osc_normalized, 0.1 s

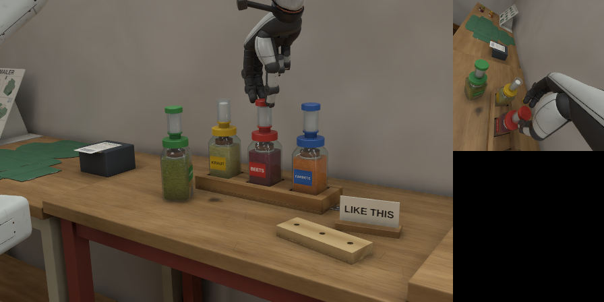R 573 -453 231, 3 0 -100, 82 58 2, 45, tips 21 33 177, 33 99 178, 9 99 178, -14 58 87, -31 57 79. Base. Camera -568 -695 393, 93 27 -24, 27 -96 -3

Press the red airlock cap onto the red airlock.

[-0.005, -0.003, 0.024, 0.020, -0.015, 0.000, 0.37, 0.000, 0.022, 0.000, 0.000, -0.016, 0.000, 0.000, -0.019, 0.000, 0.000, -0.003, 0.021, 0.003, -0.003, 0.012, 0.000, 0.000, 0.000]
